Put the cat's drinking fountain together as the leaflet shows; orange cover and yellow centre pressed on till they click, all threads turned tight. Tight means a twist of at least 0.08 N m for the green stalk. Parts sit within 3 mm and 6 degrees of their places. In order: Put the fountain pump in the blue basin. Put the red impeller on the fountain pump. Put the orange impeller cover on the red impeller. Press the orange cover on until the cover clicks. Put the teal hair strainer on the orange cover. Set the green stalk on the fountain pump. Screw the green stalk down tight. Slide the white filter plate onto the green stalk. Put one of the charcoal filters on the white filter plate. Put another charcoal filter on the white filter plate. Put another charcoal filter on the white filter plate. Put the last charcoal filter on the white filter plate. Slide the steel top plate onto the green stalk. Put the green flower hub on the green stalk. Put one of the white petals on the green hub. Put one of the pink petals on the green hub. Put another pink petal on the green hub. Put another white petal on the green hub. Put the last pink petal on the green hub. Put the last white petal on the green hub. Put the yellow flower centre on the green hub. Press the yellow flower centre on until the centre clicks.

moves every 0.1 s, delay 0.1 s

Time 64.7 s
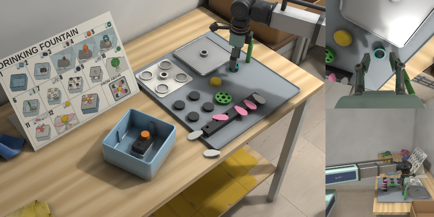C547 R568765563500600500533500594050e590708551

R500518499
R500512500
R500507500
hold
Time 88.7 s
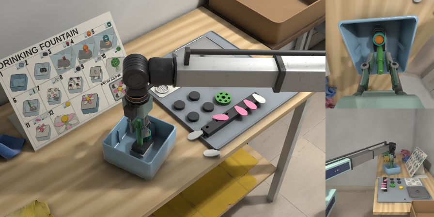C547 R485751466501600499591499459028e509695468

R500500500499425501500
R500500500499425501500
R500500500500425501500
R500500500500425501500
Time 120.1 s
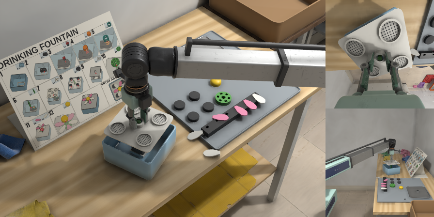C547 R485741466500600501577499563029e509686467

R501522500
R501519500
R500513500
hold
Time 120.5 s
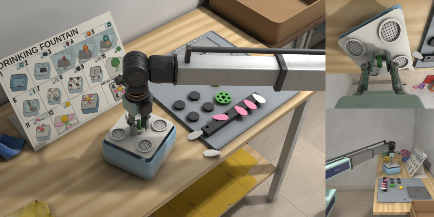C547 R485748466500600501577499563029e509692467

hold
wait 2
R500500500
R500502500
R500504500500500501500
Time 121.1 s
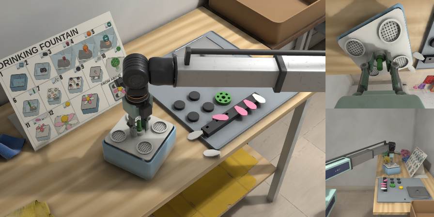C547 R485749466500600501577499563029e509694467

R500506500
R500507500
R500507500
R500507500
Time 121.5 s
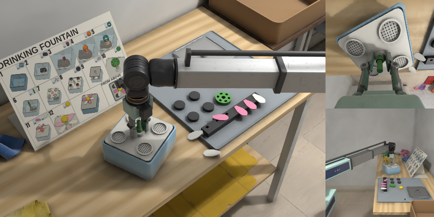C547 R485751466500600501577500563029e510696467

R500506500
R500506500
R500506500
R500507501
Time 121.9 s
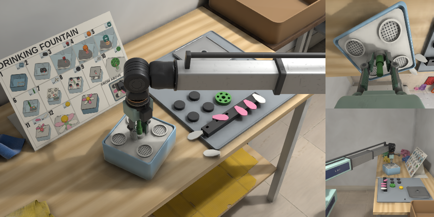C547 R485753466500600501577500563029e510697467

R500507501
R500507501
R500505500
hold
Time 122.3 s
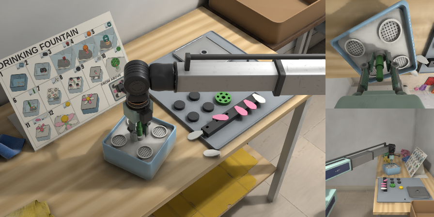C547 R485755466499600501577500563029e510699467

hold
R500502500500500500510
hold
hold
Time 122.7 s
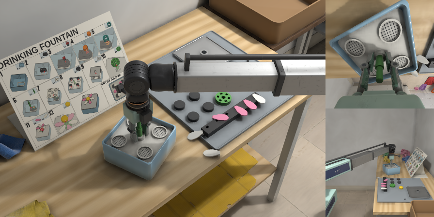C547 R485756466500600501577500563031e509700467

hold
hold
hold
R500486500
R500471500
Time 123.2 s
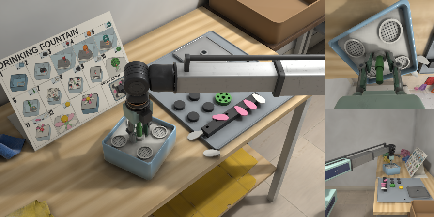C547 R485756466500600501577500563039e510700467

R500451499
R501437500
R504429502
R508431506500499500503
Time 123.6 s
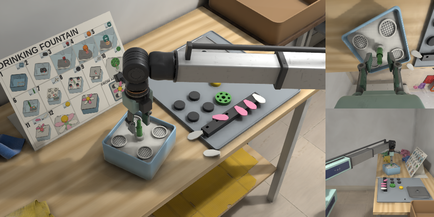C547 R485742466500600501577500563039e510690467

R516449513500492500500
R524472519500485500503
R533498527500479500500
R540517532500476499503
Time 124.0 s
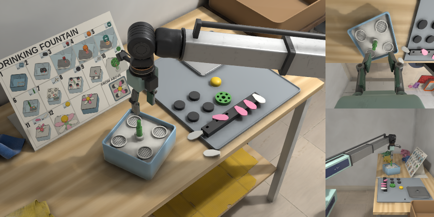C547 R489727470500600501572500570044e513674470

R545531536500475499500
R548540538500475499500
R549544538500475500500
R549545538500475500505
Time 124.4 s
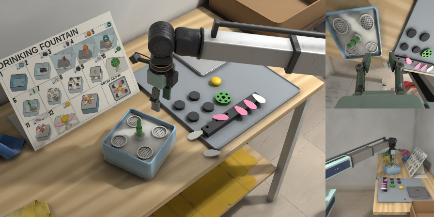C547 R505737482500600500548500588047e529683482

R548546539500474500500
R548546538500474500500
R546547537500475499503
R542545533500477499500
